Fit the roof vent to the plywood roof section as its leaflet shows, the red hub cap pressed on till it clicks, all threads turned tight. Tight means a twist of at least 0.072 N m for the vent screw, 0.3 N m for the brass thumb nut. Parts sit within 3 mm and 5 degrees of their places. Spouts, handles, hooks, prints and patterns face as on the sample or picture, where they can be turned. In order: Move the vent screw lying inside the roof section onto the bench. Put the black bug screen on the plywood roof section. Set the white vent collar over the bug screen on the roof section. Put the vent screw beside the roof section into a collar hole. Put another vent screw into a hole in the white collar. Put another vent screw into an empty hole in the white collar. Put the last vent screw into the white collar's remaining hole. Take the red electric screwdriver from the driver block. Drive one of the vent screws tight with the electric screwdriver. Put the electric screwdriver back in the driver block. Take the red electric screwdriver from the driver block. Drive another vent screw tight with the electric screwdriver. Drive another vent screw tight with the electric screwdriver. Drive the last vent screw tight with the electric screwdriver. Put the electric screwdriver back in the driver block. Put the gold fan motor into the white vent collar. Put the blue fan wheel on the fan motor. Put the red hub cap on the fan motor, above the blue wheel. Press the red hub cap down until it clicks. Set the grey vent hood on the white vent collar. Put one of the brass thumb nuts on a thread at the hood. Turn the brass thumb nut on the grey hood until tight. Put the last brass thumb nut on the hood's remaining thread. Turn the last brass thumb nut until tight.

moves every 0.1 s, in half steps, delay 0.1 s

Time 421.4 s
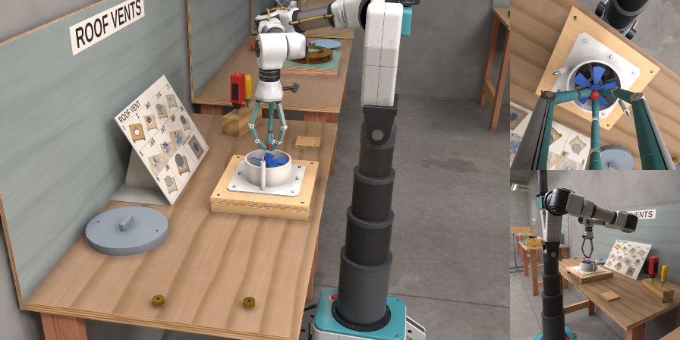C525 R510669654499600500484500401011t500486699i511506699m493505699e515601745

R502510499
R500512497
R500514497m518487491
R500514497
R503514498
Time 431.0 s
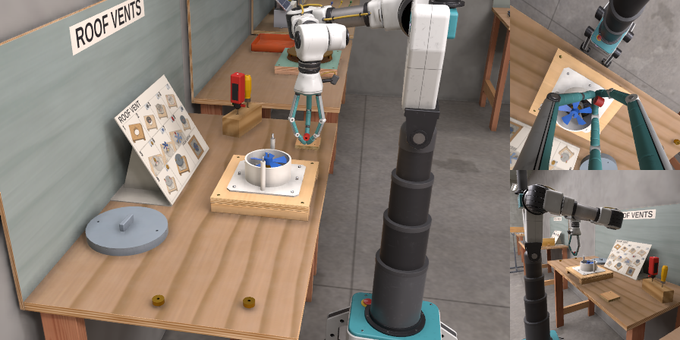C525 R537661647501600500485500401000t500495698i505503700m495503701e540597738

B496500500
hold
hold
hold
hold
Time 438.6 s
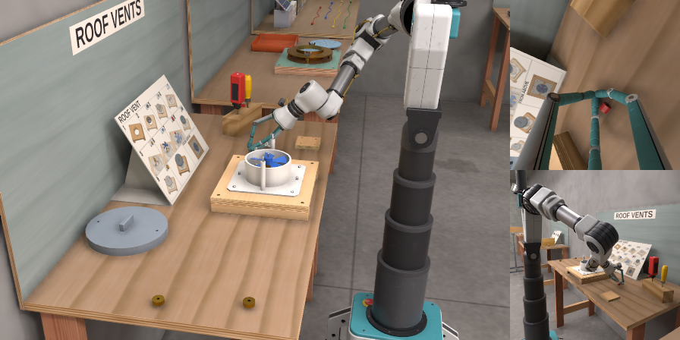C525 R497701730431571516569570484000t500494699i505503700m495503700e603615779

R499462496485528479500t500486501i512508500m488507500
R500470493477538469500t500485501i514509500m486509500
R498476491473546463500
R498480491470550460500m495503500e440478490
R500482490470552460500m499500500e439478488
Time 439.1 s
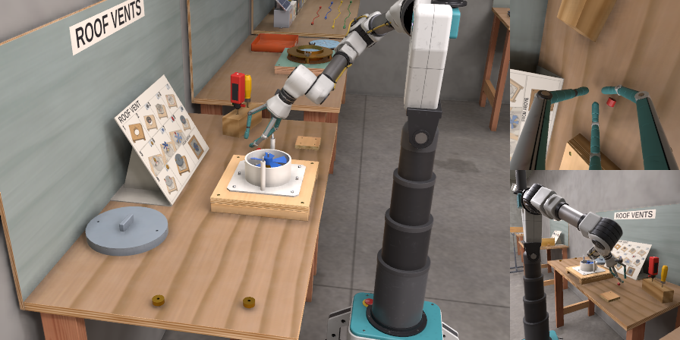C525 R498696730451585519573552456032t500478700i519512700m481512700e595612778

R500482493469552458500
R501484494469552458500i499499500
R499482496469552458500
R500484493470554460500
R501486492474556462500
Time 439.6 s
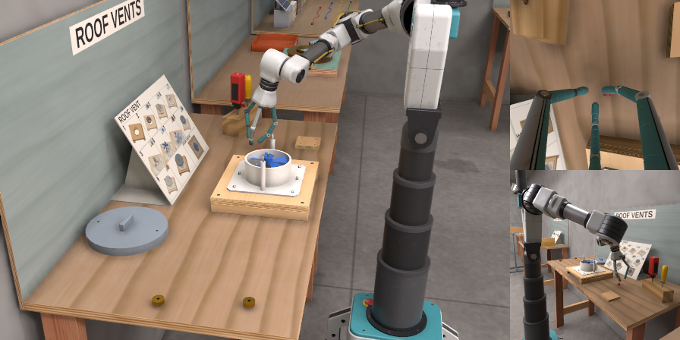C525 R499695729480597512563522426031t500478700i519511700m481512700e586608776

R503490490487560472500
R506496488505562484500m501499500
R508500484525562494500
R507504482537560500500
R507508482542558503500
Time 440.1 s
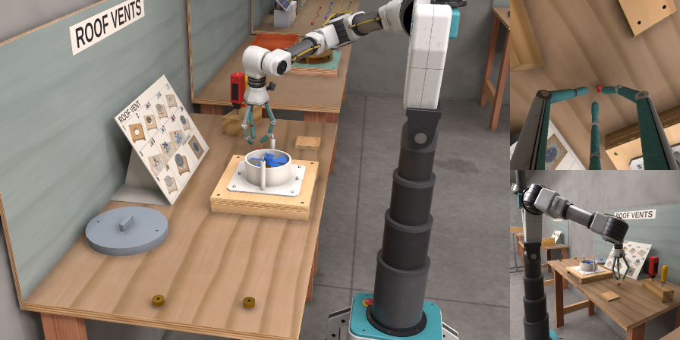C525 R501694727500598517525517405030t500478700i519511700m482511700e574610769

R507508482545558504500
R507510482545558504500e438526436
R505510484544556505500e431512434
R504508485539550506500e434494442
R502504489532540503500e443480453
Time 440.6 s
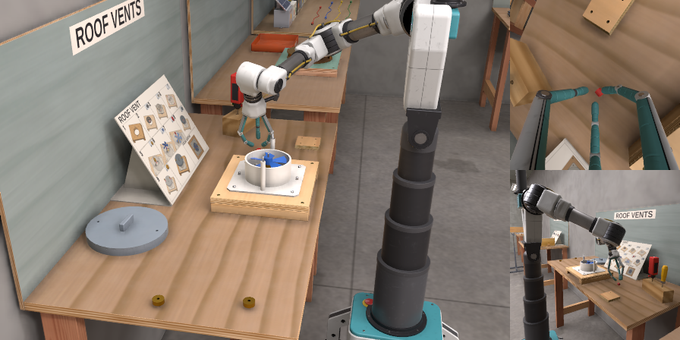C525 R503696726509590542490543410030t500478700i519511700m482511700e564615758

R502502493522526503500e459478468
hold
R503498498506506501500
hold
hold
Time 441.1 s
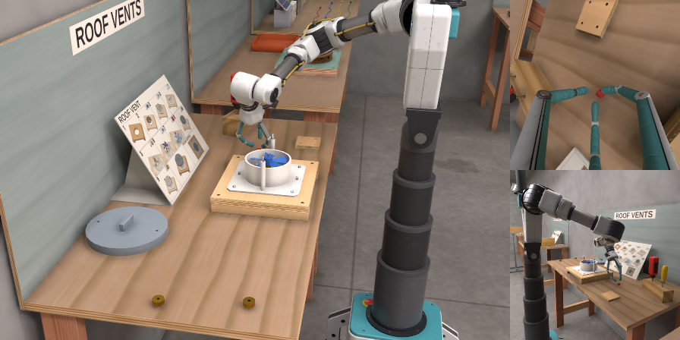C525 R503696726515585551476553419030t500478700i519511700m482511700e556612752

hold
R500510497500502500500e496496498
R499522498e495496496
R499530498499502498500e492496493
R499530498499502498500e492496493
R502524499e494496495
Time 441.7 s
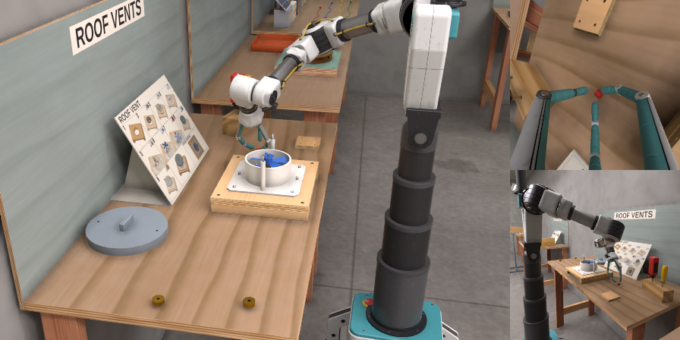C525 R503699726515585551476553419030t500478700i519511700m482511700e555611751

R502520499e498502497
hold
hold
hold
Rm499501500
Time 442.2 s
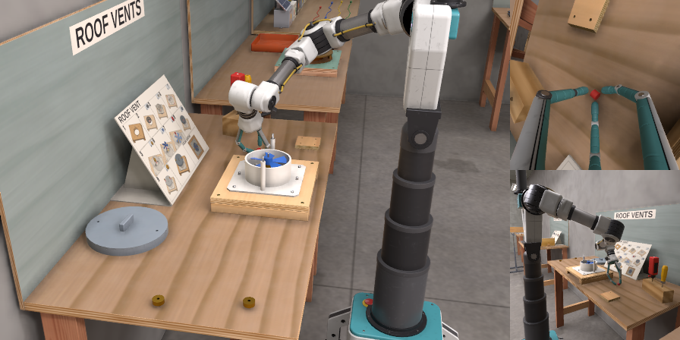C525 R503703726516585550475553419030t500478700i519510700m482510700e554611750

R502500499
Ri500500499m499501499
Rt500505500i495498500m505498500
Rm504498500
Rt500505500
Rt500505500i495498500m504498500
Rt500505500i495497500m504498500
Rt500501500i498499500m501500500
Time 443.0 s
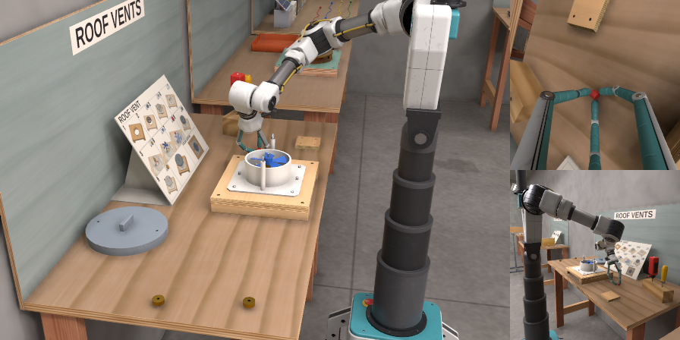C525 R503703726516585550475553419019t500485700i514508700m486508700e554611750

Rt500504498i494497497m506497497
hold
Rm505497498
hold
hold
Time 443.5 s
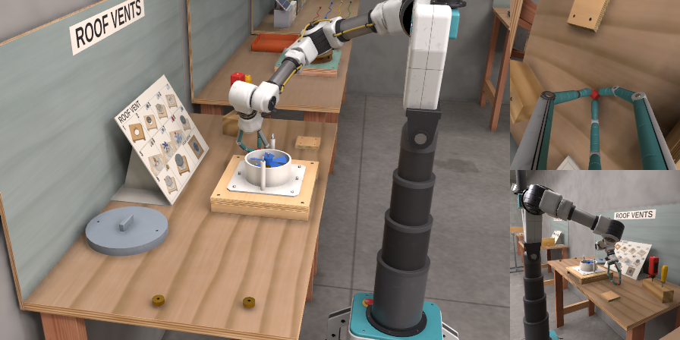C525 R503703726516585550475553419017t500485699i513507699m486507699e554611750

R502490499494500502500
R502484503488500504500
R504482509476502508500
R506484515466502511500i496498499m505499499
R506488518458500514500t500502500m502499500
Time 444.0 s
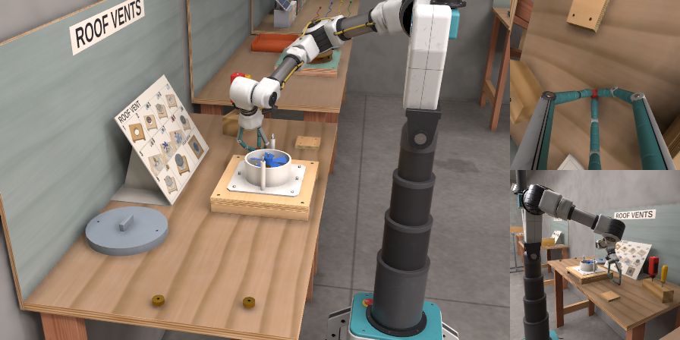C525 R503702727514589543474546415009t500488698i508505698m490505698e559609756

R507488520454500515500i499499500
R507490520454500515500t500502500m501499500
R507492517454500515500i498499500m502499500
R506494515454500515500t500502500
R505496514452500516500i498499500m503498499
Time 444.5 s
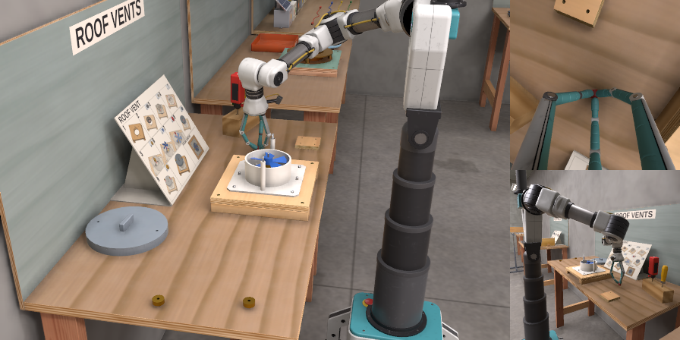C525 R504701729505599513471514405006t500490698i507504698m491505698e575606771

R505500514452500516500t500502500
R507502512452500516500i497498500m503498499
R507504510455500513500t500503499
R505508506460500513500i498499499
R504512502470502510500e539496516
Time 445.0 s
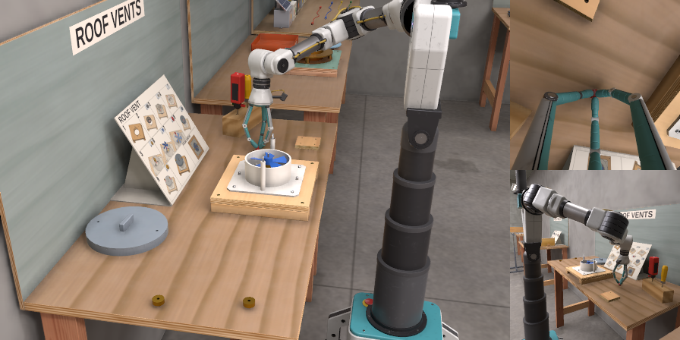C525 R504701730495599484471483406005t500490699i507504699m492505698e588605778

R503514500482502506500
R502512496
R501512494496500501500
hold
R502510493t500501501i498497500
